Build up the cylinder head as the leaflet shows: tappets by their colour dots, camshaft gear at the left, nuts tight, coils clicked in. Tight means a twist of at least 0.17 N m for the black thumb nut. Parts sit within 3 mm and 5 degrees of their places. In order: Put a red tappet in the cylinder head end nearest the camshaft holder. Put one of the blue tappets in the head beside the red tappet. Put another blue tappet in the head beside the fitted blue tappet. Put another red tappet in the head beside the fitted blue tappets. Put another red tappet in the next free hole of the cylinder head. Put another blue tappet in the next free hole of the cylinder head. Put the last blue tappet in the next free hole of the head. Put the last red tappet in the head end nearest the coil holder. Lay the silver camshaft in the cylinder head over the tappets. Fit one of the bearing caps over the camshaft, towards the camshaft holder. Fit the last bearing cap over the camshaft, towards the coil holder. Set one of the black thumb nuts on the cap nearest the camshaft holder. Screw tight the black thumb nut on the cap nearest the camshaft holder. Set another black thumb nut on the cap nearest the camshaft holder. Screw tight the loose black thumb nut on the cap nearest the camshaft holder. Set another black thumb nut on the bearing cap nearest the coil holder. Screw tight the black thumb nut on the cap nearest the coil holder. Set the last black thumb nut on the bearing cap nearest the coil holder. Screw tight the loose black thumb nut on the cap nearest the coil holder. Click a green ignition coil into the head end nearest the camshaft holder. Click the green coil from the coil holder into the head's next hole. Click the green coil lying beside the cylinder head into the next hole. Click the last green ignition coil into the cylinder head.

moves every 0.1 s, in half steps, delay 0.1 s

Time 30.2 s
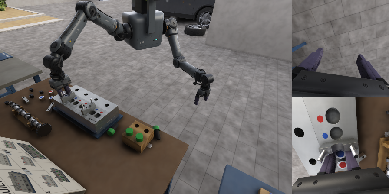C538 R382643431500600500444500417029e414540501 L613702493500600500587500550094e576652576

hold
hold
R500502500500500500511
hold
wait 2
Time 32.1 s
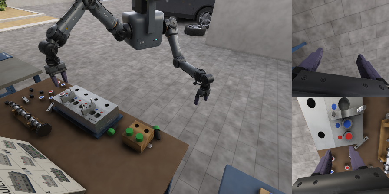C538 R372632449500600500444500417047e412528514 L613702493500600500587500550094e576652576

R452540582
R452540582
R455540581
R456538580
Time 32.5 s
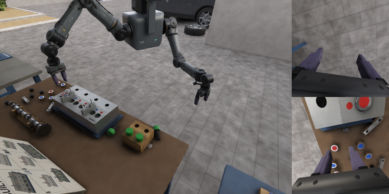C538 R361640467500600500444500417047e406527520 L613702493500600500587500550094e576652576

R453538580
R456538577
R458540571
R469540554
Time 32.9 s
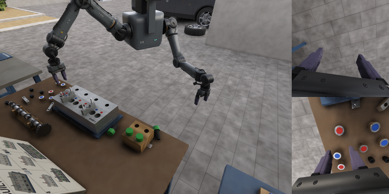C538 R352649485500600500444500417047e400528525 L613702493500600500587500550094e576652576

R483538532
R492528514
R498514503
hold
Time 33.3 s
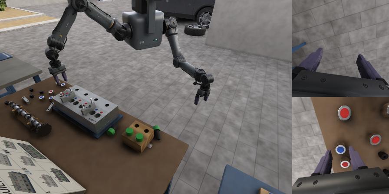C538 R347657493501600500444500417047e395532525 L613702493500600500587500550094e576652576

hold
hold
R500510500500502500500
R500522500
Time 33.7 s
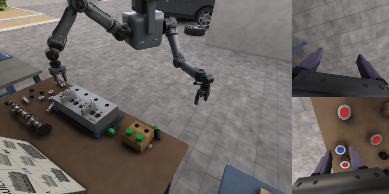C538 R347658493500600500444500417047e395533525 L613702493500600500587500550094e576652576

R500526500
R500522500
hold
hold
